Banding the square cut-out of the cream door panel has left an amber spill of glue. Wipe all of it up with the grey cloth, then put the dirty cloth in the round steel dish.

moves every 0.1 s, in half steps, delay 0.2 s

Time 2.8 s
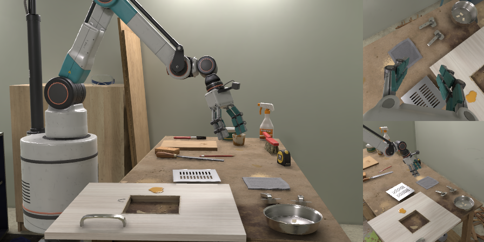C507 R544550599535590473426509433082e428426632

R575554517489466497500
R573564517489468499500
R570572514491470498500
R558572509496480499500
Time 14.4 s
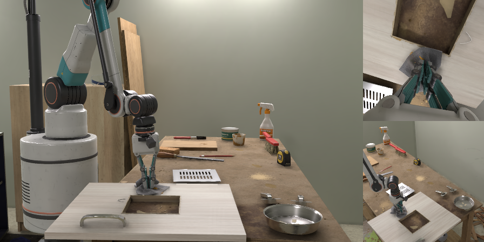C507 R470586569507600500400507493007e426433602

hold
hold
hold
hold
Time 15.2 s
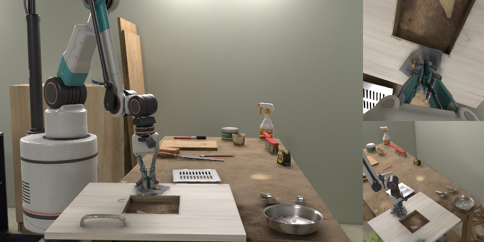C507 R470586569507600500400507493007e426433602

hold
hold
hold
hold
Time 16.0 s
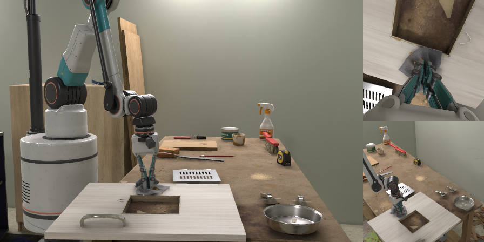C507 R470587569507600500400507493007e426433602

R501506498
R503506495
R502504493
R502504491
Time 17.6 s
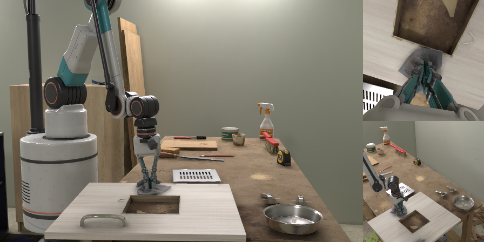C507 R471588569507600500400507493007e427434602

R502504493
hold
R502506501
R502506506
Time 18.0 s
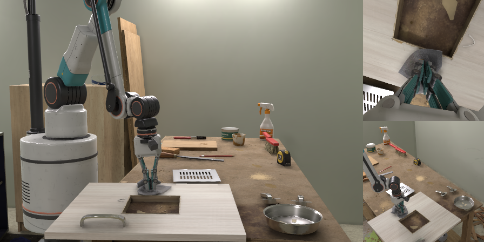C507 R472588568507600500400507493007e428434601

R503504510
R503504510
R502506506
R502506501
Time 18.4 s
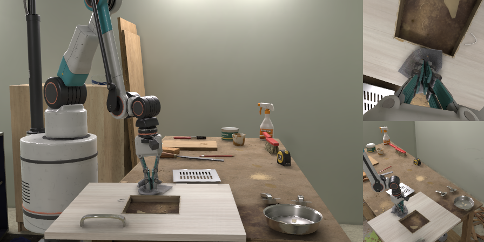C507 R473588569507600500400507493007e428434602

R503506495
R502506491
R501506489
R502504491
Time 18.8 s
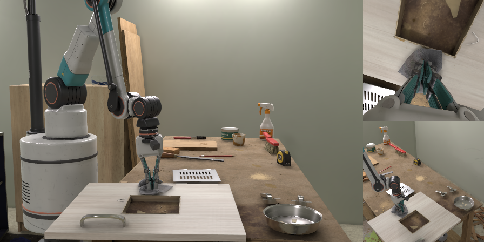C507 R473588569507600500400507493007e428434602

R502504493
R503506497
R502506501
R502504508
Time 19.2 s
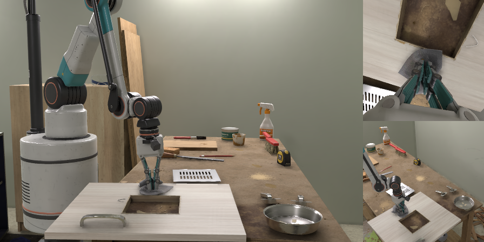C507 R474588568507600500400507493007e428434601

R503504510
R503506510
R502506506
R502504501
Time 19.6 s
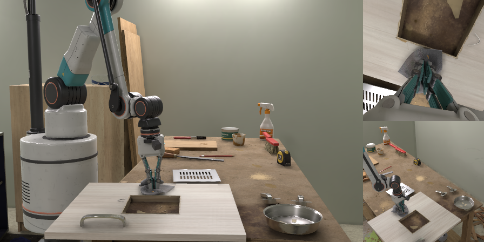C507 R474588569507600500400507493007e429434602

R503504495
R502506491
R501506489
R501504489
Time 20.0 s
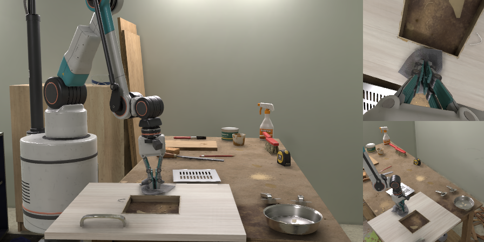C507 R475588569507600500400507493007e429434602

R502504493
R503506497
R503506503
R502504508
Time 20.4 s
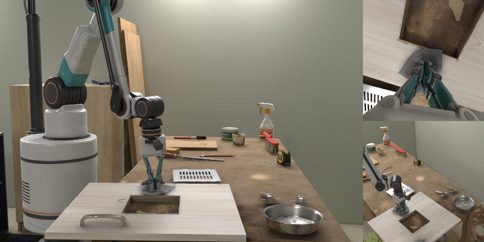C507 R476588568507600500400507493007e429435602

R501504510
R501506510
R502506506
R502504501
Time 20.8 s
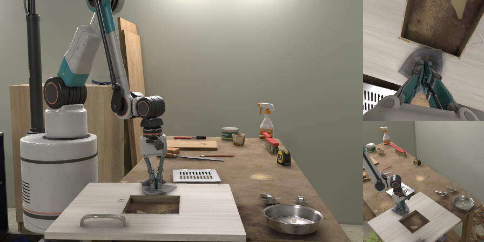C507 R476588570507600500400507493007e430435602

R503504497
R504506493
R503506489
R501506489
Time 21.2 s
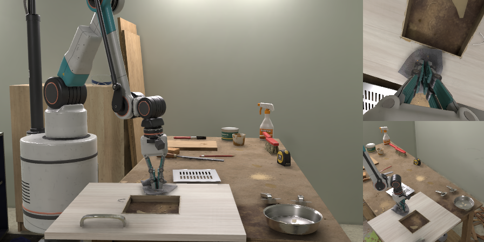C507 R477588570507600500400507493007e430435603

R502506493
R501504498
R503506503
R504506507
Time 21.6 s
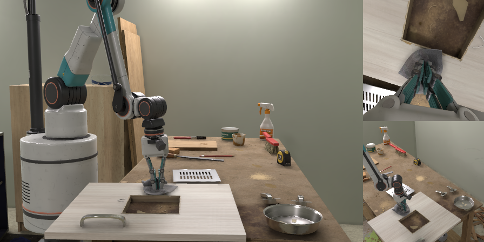C507 R478588569507600500400507493007e430435602

hold
hold
hold
hold
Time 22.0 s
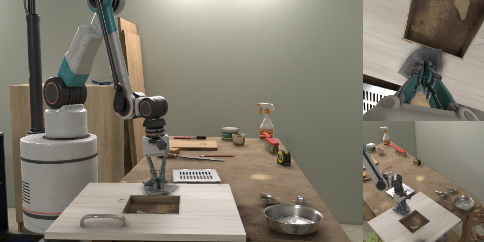C507 R478588570507600500400507493007e430435603

hold
hold
hold
hold
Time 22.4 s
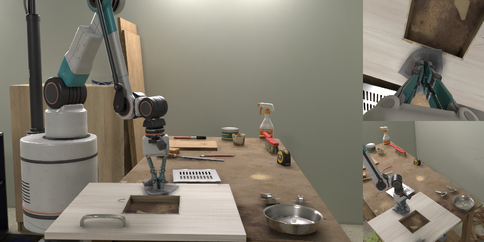C507 R478588570507600500400507493007e430435603

hold
hold
hold
hold
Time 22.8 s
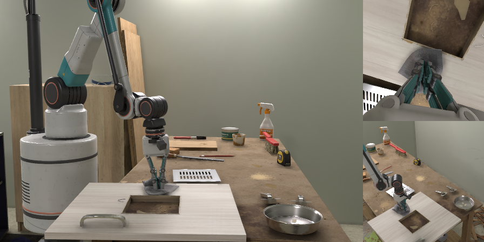C507 R478588570507600500400507493007e430435603

hold
hold
hold
hold
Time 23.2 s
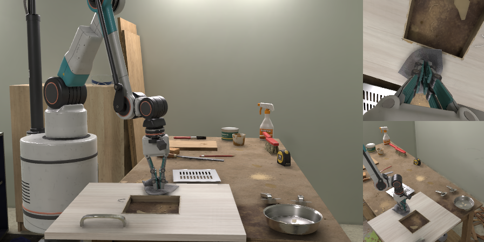C507 R478588570507600500400507493007e430435603

hold
hold
hold
hold
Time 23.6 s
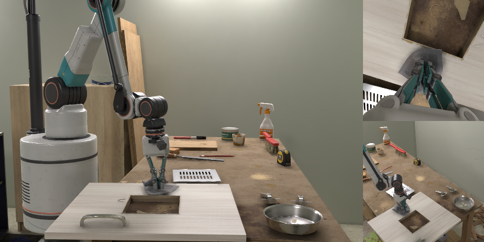C507 R478588570507600500400507493007e430435603

hold
hold
hold
R501506504502502499500
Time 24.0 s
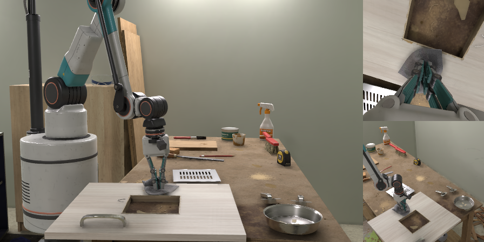C507 R478588570507600500400507493007e430435603

R502506506
R502504506
R501506504
R502506501
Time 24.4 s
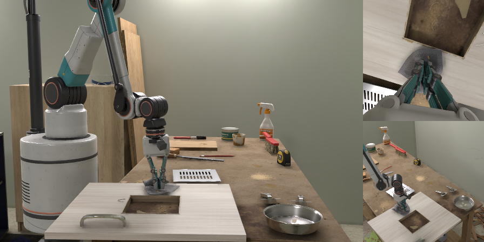C507 R479588570507600500400507494007e431435603

R503504497
R503506495
R503506495
hold
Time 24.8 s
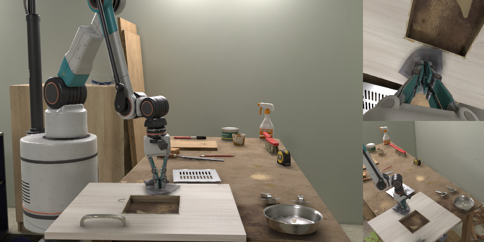C507 R479588571507600500400507494007e431435603

R502506499
R503506503
R504504505
R504506505
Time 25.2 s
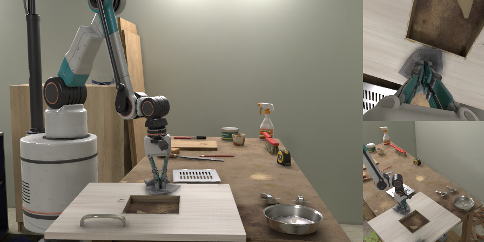C507 R480588570507600500400507494007e431435603

R504506505
R504504505
R505506503
R504506499
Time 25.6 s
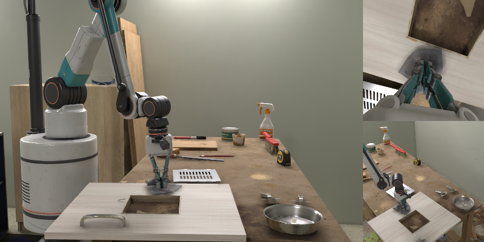C507 R481588572507600500400507494007e432435604

R503504495
R505506495
R505506495
hold
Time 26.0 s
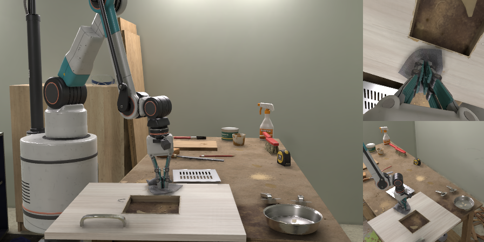C507 R481588572507600500400507494007e432435604

R504506499
R504506501
R505506503
R505506505
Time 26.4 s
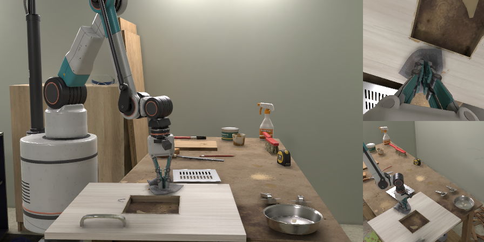C507 R482588571507600500400507494007e432436604

R505506505
R505506503
R504504501
R503506497
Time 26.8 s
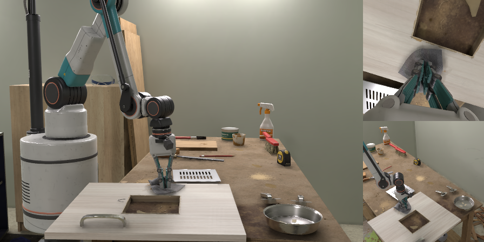C507 R484588573507600500400507494007e433436604

R505506495
R504504493
R504506493
R503506495
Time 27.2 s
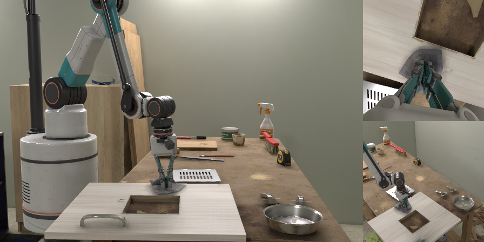C507 R485588572507600500400507494007e433436604

R504506499
R504504501
R505504503
R505506505
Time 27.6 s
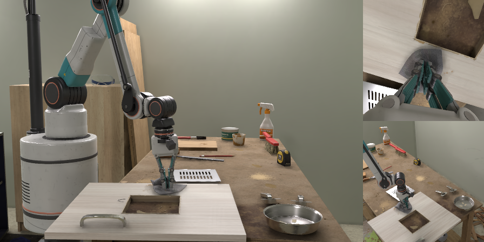C507 R486588572507600500400507494007e433436604

R504506505
R504504505
R505504503
R505506496
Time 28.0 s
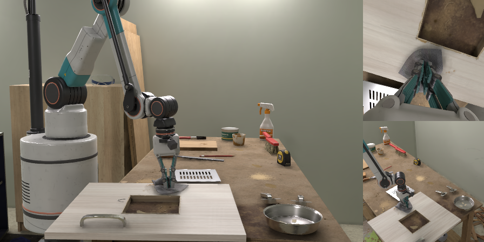C507 R487588573507600500400507494007e434436605

R505506495
R504504493
R504504493
R505506496
